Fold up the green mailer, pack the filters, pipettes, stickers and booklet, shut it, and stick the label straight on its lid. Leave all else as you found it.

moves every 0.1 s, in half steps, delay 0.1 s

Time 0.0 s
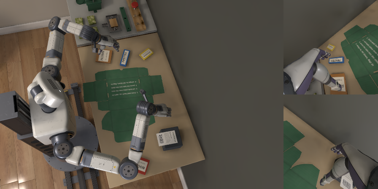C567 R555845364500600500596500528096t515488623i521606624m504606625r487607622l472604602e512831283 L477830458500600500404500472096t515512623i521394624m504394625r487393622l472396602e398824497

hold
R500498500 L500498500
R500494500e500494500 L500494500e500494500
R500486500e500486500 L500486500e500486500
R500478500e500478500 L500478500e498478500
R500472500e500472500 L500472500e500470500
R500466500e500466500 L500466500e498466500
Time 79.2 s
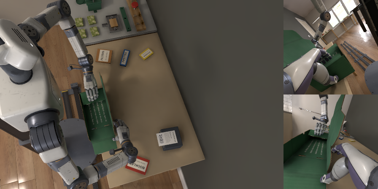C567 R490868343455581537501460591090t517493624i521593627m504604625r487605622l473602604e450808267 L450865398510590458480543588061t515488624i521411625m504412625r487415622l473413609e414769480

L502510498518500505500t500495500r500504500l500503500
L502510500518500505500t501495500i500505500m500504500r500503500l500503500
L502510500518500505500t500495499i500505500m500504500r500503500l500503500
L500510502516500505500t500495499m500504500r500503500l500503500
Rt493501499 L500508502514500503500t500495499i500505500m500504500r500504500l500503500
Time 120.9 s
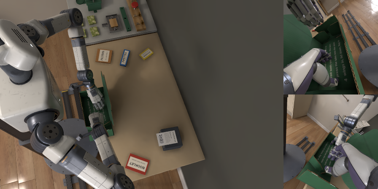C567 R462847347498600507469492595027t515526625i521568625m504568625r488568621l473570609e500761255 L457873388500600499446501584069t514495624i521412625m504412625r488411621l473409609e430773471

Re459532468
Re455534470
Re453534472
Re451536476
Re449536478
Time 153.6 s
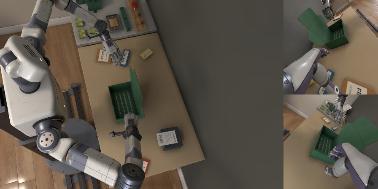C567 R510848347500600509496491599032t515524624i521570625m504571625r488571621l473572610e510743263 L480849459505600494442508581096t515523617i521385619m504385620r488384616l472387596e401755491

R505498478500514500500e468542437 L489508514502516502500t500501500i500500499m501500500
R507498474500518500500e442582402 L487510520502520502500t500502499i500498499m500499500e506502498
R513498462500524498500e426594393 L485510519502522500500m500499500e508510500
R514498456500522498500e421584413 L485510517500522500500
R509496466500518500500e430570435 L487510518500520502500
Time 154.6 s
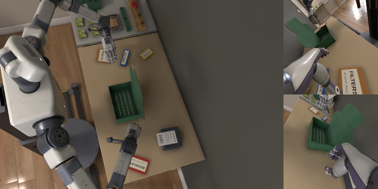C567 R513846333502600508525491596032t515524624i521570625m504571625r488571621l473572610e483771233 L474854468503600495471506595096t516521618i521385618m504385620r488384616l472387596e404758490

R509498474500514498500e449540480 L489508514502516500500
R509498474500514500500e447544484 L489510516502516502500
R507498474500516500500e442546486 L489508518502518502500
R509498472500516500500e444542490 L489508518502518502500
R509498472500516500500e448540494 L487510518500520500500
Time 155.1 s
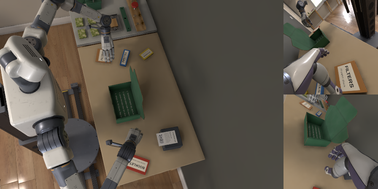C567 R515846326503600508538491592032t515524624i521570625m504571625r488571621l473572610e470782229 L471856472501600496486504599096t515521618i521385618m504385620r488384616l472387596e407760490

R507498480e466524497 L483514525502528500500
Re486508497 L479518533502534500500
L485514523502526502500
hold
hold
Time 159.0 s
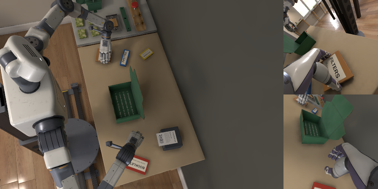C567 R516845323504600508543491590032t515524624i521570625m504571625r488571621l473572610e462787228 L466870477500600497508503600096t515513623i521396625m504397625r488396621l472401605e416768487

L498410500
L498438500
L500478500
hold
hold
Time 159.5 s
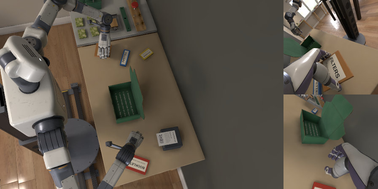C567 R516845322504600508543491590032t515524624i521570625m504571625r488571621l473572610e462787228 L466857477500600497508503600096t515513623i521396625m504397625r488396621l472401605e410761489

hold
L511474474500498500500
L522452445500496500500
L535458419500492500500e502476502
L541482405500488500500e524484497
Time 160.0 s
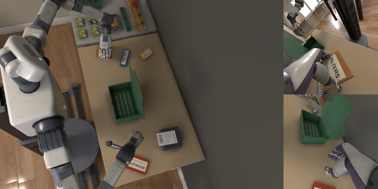C567 R516845323504600508543491590032t515524624i521570625m504571625r488571621l473572610e462787228 L469851470500600497506503600096t515513623i521396625m504397625r488396621l472401605e409759490

L546496398500488500500
L546498396500488500500
L542500397498488500500
L544496396498488498500
L544496396500490498500t498490503r500502501
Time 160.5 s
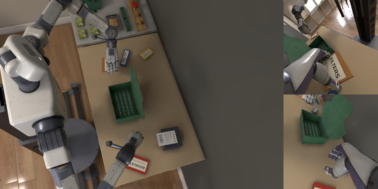C567 R516845323504600508543491590032t515524624i521570625m504571625r488571621l473572610e462787228 L480850443500600497495503600096t515513623i521396625m504397625r488396621l472401605e418757488

L546496396500490500500e567492478
L546498398500488500500e573488473
L546498398500488500500
L544496398498488498500t500490503r500501500
L544496398498488498500
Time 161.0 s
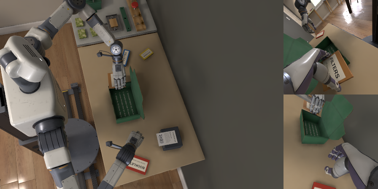C567 R516845322504600508543491590032t515524624i521570625m504571625r488571621l473572610e462787228 L492849416500600498485502599096t514513623i521396625m504397625r488396622l472401605e436755481

L544498398500488500500
L544502400500490500500
L537522413500492498500
L526546435500492498500
L515566465
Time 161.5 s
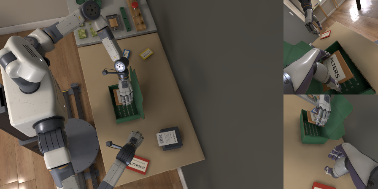C567 R516845322504600508543491590032t515524624i521570625m504571625r488571621l473572610e462787228 L502852391501600498476502597096t514513623i521396625m504397625r488396622l472401605e456753466

L504574488t501490503
L500574500
L500564502
L500548502
L500532500
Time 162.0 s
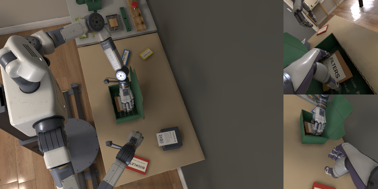C567 R516845323504600508543491590032t515524624i521570625m504571625r488571621l473572610e462787228 L504870388501600498474503597096t515513623i521396625m504397625r488396622l472401605e460767460

L500516500500500500500
hold
hold
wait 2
Lt500492502i500502500
Lt500498501i500501500m500501500r500501500
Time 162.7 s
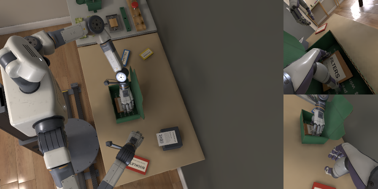C567 R516845323504600508543491590032t515524624i521570625m504571625r488571621l473572610e462787228 L503873388501600497474503597096t515513623i521395625m504397625r488396622l472401605e460771459

Lt500501500i500499500m500499500r500499500l500499500
Lt500503499i500496499m500496500r500496500l500497499
Lt500504498i500491496m500494499r500494499l500496498
Lt500506497m500492497r500493497l500491494
Lt500503498i500496497m500495497l500492495
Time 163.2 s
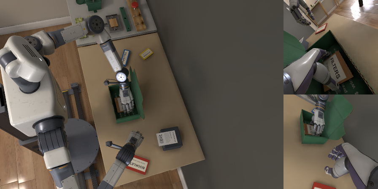C567 R516845323504600508543491590032t515524624i521570625m504571625r488571621l473572610e462787228 L503873388501600497474503597096t515518621i521391623m504392624r488392621l472397603e460771459

Li500499499
Ll499497498
Lt500499500
Lt500499500
hold
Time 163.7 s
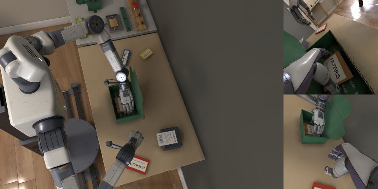C567 R516845323504600508543491590032t515524624i521570625m504571625r488571621l473572610e462787228 L503873388501600497474503597096t515518620i521388621m504388622r488388619l472391599e460771459

Lt500499500
hold
hold
hold
Re494510502
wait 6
R498498504502498500500
R496496508506496500500
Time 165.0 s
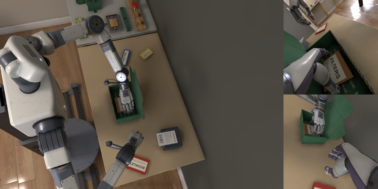C567 R516845323504600508543491590032t515524624i521570625m504571625r488571621l473572610e462788228 L503873388501600497474503597096t515518620i521388621m504388622r488388619l472391599e460771459

R494494512510494500500e494504502
R491490516512494502500e492508502
R489486520514494503500e492508502
R489482524518494503500e492508500
R489478526522494501500e490508500
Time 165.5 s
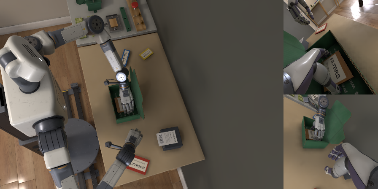C567 R514843326502599517539484591032t515524624i521570625m504571625r488571621l473572610e460790228 L503873388501600497474503597096t515518620i521388621m504388622r488388619l472391599e460771459

R491476528526494501500e488508500
R493470528528496499500e486510501
R497464526530498497500e486510501
R501460524530500497500e484512499
R507456522532504495500e482512501
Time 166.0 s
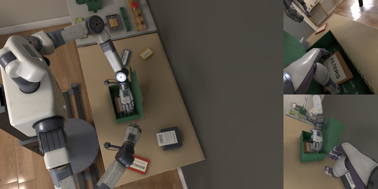C567 R512836334502592539535463586032t515524624i521570625m504571625r488571621l473572610e457792228 L503873388501600497474503597096t515518620i521388621m504388622r488388619l472391599e460771459

R513454516534508493500e480512501
R522454511534512493500e478512499
R530454503532518493500e478514501
R536454493530522493500e474514501
R541460483528526495500e472514501
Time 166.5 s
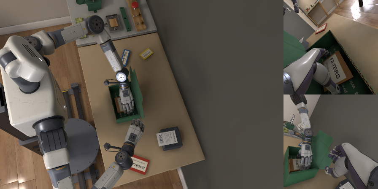C567 R517823339512576563539438568032t515524624i521570625m504571625r488571621l473572610e452795229 L503873388501600497474503597096t515518620i521388621m504388622r488388619l472391599e460771459

R547466474526532495500e472514503
R551476464520536497500e470512501
R552486454516538501500e470510501
R550498446510540504500e470510503
R546512438506540508500e468508501
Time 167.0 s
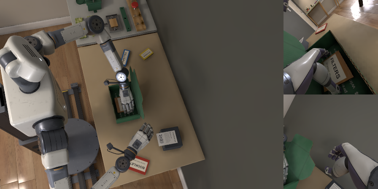C567 R530814331534562571552425540032t515524624i521570625m504571625r488571621l473572610e445797229 L503873388501600497474503597096t515518620i521388621m504388622r488388619l472391599e460771459

R540522433502538512500
R533534429497538518500
R523544429493534522500e466506501
R510552432491530526500e466504501
R500554438487524528500e468502501
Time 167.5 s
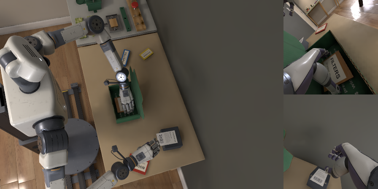C567 R540821313548567557571433519032t515524624i521570625m504571625r488571621l473572610e437799229 L503873388501600497474503597096t515518620i521388621m504388622r488388619l472391599e460771459

R494548448481516525500e476500501
R489538460473506521500e486500501
R485526473469494517500e494500500
R482516487468486513500e502500498
R476512495468480513500e506498498
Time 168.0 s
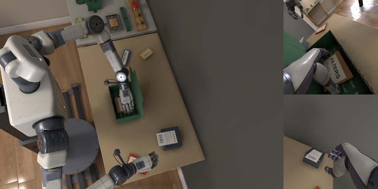C567 R538833299537585538586453521032t515524624i521570625m504571625r488571621l473572610e431799229 L503873388501600497474503597096t515518620i521388621m504388622r488388619l472391599e460771459

R472508499472474511500e506498498
R468506503476470511500e504498498
R464502507478468509500e504498498
R462498509480468507500e504496498
R464498509484468507500e504498498
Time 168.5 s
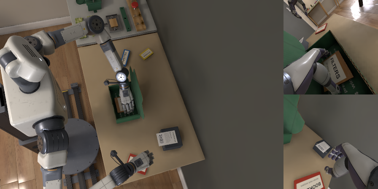C567 R530836299521595522581470551032t515524624i521570625m504571625r488571621l473572610e432799229 L503873388501600497474503597096t515518620i521388621m504388622r488388619l472391599e460771459

R466496509488468506500e504498498
R466494511490468504500e504498498
R468492509492470504500e504498500
R472492509494472502500e504498500
R476492507496476502500e502498498
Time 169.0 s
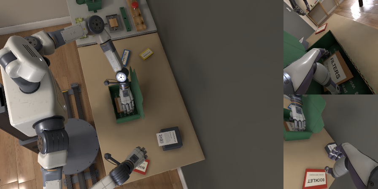C567 R520835301512598515564481574032t515524624i521570625m504571625r488571621l473572610e433799229 L503873388501600497474503597096t515518620i521388621m504388622r488388619l472391599e460771459

R480494507498480500500e502500500
R486494505498484500500e502500500
R490496504500490500500
R494498502500494500500
hold
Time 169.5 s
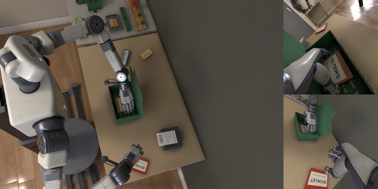C567 R515833303509598515551482584032t515524624i521570625m504571625r488571621l473572610e434798229 L503873388501600497474503597096t515518620i521388621m504388622r488388619l472391599e460771459

hold
hold
L500462500
L500424500
L500406500
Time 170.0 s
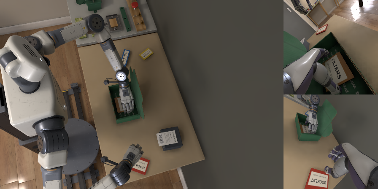C567 R515833303509598515550482585032t515524624i521570625m504571625r488571621l473572610e434798229 L504868388501600497474503597096t515518620i521388621m504388622r488388619l472391599e460769459

L496410506500498500500
L489422530498490500500
L482438557498482500500
L471464585498474500500
L464486599498470500500e422476563
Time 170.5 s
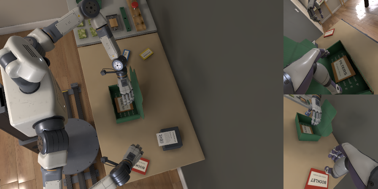C567 R515833303509598515550482585032t515524624i521570625m504571625r488571621l473572610e434798229 L501848396502600497466504594096t515518620i521388621m504388622r488388619l472391599e455749467

L462498605498468500500e410492565
L464498607498466498500e408492557
L464498607498466498500e404492551
L464496605498466500500e400498544
L464498605498466500500e397504538
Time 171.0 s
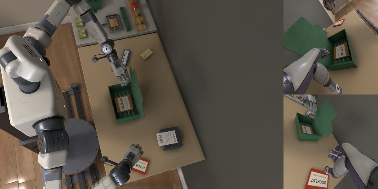C567 R515833303509598515550482585032t515524624i521570625m504571625r488571621l473572610e434798229 L492846424505600495439507579096t515518620i521388621m504388622r488388619l472391599e432744482

L464496605498466498500e391512532
L464496605498468498500e385522526
L464498599498470500500e387528518
L476500563498480500500
L491500524
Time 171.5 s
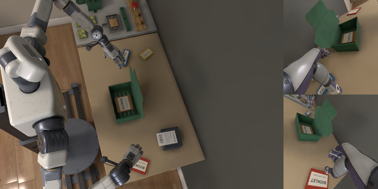C567 R515833303509598515550482585032t515524624i521570625m504571625r488571621l473572610e434798229 L483845450507600495419509558096t515518620i521388621m504388622r488388619l472391599e403749491

L504500502
hold
hold
hold
L502498498500500498500
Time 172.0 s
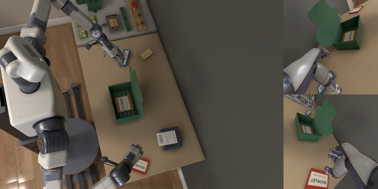C567 R515833303509598515550482585032t515524624i521570625m504571625r488571621l473572610e434798229 L483846451507600495419509557096t515518620i521388621m504388622r488388619l472391599e400750491

L508496494498500496500
L514492489496500494500
L521490485496500490500
L527486483494500488500
L531484481495500486500
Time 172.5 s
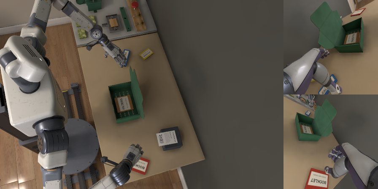C567 R515833303509598515550482585032t515524624i521570625m504571625r488571621l473572610e434798229 L487844448513599492419515557096t515518620i521388621m504388622r488388619l472391599e400751491

L537480479495500482500e504514500
L541476477493498480500e508518498
L545472480493496478500
L547470484495494476500
L546470488495492476500
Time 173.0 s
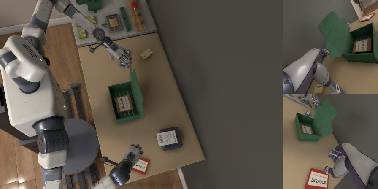C567 R515833303509598515550482585032t515524624i521570625m504571625r488571621l473572610e434798229 L498837443530595487422532555096t515518620i521388621m504388622r488388619l472391599e402756491

L546468494497488478500
L546470502497484478500
L546470508499482480500e494536496
L537476517501480484500
L535478527503476486500e488542494
